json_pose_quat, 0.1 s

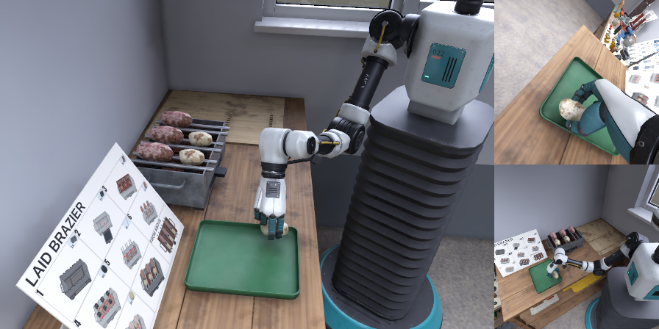R 556 -187 854, -10 -7 -99, 83 55 -12, 40, tips 15 19 125, 24 74 125, 6 74 125, -10 40 60, -21 40 54. Base. Camera 1204 199 1561, -66 -49 -57, -62 79 3
{"arm": {"position": [0.556, -0.187, 0.854], "rotation": [0.029, -0.474, -0.879, 0.054], "gripper": 0.040, "thumb": [0.015, 0.019, 0.125], "index": [0.024, 0.074, 0.125], "middle": [0.006, 0.074, 0.125], "ring": [-0.010, 0.040, 0.060], "little": [-0.021, 0.040, 0.054]}, "base": [0.000, 0.000, 0.000]}

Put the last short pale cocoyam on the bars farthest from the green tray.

{"arm": {"position": [0.541, -0.217, 0.884], "rotation": [0.036, -0.473, -0.878, 0.060], "gripper": 0.025, "thumb": [0.016, 0.029, 0.123], "index": [0.023, 0.068, 0.124], "middle": [0.006, 0.068, 0.124], "ring": [-0.010, 0.041, 0.057], "little": [-0.021, 0.040, 0.053]}}
